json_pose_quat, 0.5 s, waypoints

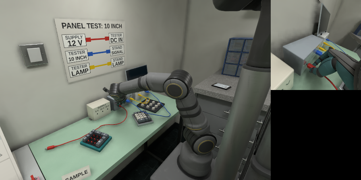R 544 19 47, 46 3 -89, 6 -100 0, 0, tips 13 30 104, 13 48 106, 6 37 53. Base. Camera -71 523 481, 63 -67 -39, -73 -68 -2
{"arm": {"position": [0.544, 0.019, 0.047], "rotation": [0.006, -0.972, -0.031, -0.235], "gripper": 0.000, "thumb": [0.013, 0.030, 0.104], "index": [0.013, 0.048, 0.106], "middle": [0.006, 0.037, 0.053]}, "base": [0.000, 0.000, 0.000]}

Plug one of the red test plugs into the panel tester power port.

{"arm": {"position": [0.555, 0.024, 0.046], "rotation": [0.009, -0.970, -0.035, -0.238], "thumb": [0.017, 0.059, 0.090], "index": [0.020, 0.017, 0.088], "middle": [0.005, 0.037, 0.053]}}
